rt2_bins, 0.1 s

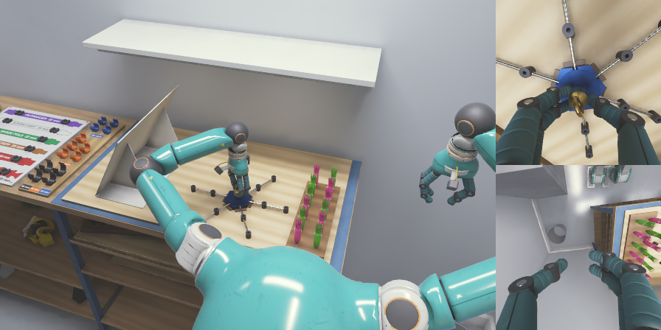R 358 -272 330, 16 1 -99, 0 100 1, 31, tips 0 -25 145, 12 24 147, -12 23 147. L 478 311 63, 0 0 -100, 62 78 0, 18, tips 0 20 145, 12 -16 146, -12 -14 146. Base. Camera -486 -124 975, 74 30 -60, 38 -92 0

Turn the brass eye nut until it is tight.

0 128 128 128 128 128 128 192 128 128 128 128 128 128 128 128 128 128 129 128 127 128 90 249 128 128 128 128 128 128 128 128 128 128 128 128
